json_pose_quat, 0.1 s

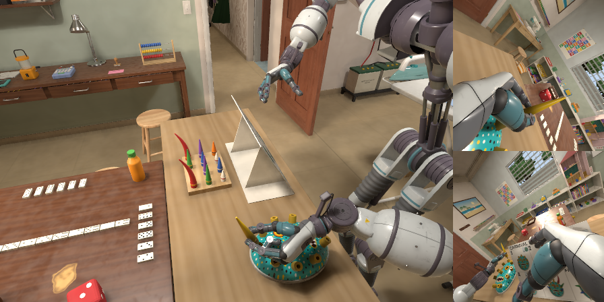R 382 -282 1076, -1 91 -42, 100 2 1, 119, tips 21 -14 152, 30 130 154, 6 130 154. L 633 219 894, 84 -52 -15, -47 -84 28, 5, tips 21 -41 153, 24 -76 155, 9 -56 78. Base. Camera 763 661 1541, -12 -79 -60, -98 18 -4
{"right": {"position": [0.382, -0.282, 1.076], "rotation": [0.382, -0.590, -0.603, -0.378], "gripper": 0.119, "thumb": [0.021, -0.014, 0.152], "index": [0.030, 0.130, 0.154], "middle": [0.006, 0.130, 0.154]}, "left": {"position": [0.633, 0.219, 0.894], "rotation": [0.266, 0.752, -0.100, 0.594], "gripper": 0.005, "thumb": [0.021, -0.041, 0.153], "index": [0.024, -0.076, 0.155], "middle": [0.009, -0.056, 0.078]}, "base": [0.000, 0.000, 0.000]}

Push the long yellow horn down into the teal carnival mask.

{"right": {"position": [0.382, -0.283, 1.076], "thumb": [0.021, -0.013, 0.152], "middle": [0.006, 0.130, 0.155]}, "left": {"position": [0.630, 0.218, 0.889], "rotation": [0.272, 0.756, -0.086, 0.589], "gripper": 0.000, "thumb": [0.023, -0.054, 0.149], "index": [0.026, -0.063, 0.151]}}
